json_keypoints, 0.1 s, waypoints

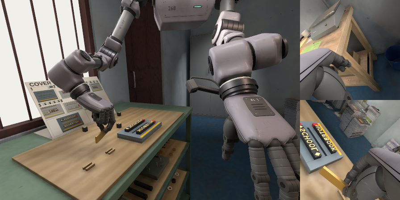R 350 -362 95, -2 -1 -100, 7 100 -1, 0, tips 15 39 124, 21 55 125, 5 54 125, -12 41 57, -27 39 53. L 622 -38 105, 0 0 -100, -100 0 0, 96, tips 15 12 123, 26 -105 124, 5 -106 125, -16 -106 122, -40 -102 103. Base. Camera 833 -195 292, -98 0 -21, 1 100 -5
{"right": {"points": [352.1, -361.2, 214.5, 348.9, -372.2, 94.6, 350.3, -352.2, 94.4], "thumb": [15.2, 39.3, 123.8], "index": [21.1, 54.8, 125.3], "middle": [5.0, 53.7, 125.3], "ring": [-11.6, 41.4, 56.7], "little": [-27.4, 38.6, 52.9]}, "left": {"points": [622.0, -38.2, 224.7, 563.8, -38.3, 104.8, 679.8, -38.3, 104.7], "thumb": [15.0, 12.0, 123.1], "index": [25.9, -105.4, 124.4], "middle": [5.0, -106.2, 125.3], "ring": [-16.1, -106.3, 121.7], "little": [-39.7, -102.0, 103.2]}, "base": [0.0, 0.0, 0.000]}

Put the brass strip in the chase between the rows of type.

{"right": {"points": [303.1, -315.0, 215.4, 298.0, -323.8, 95.4, 302.7, -304.4, 95.4], "thumb": [18.8, 65.5, 111.3], "index": [20.1, 40.3, 119.1], "middle": [5.0, 40.4, 118.3], "ring": [-11.6, 42.4, 55.9], "little": [-27.3, 39.4, 51.1]}, "left": {"points": [621.5, -38.0, 224.8, 563.5, -38.0, 104.8, 679.5, -38.0, 104.8]}, "base": [0.1, 0.0, 0.000]}
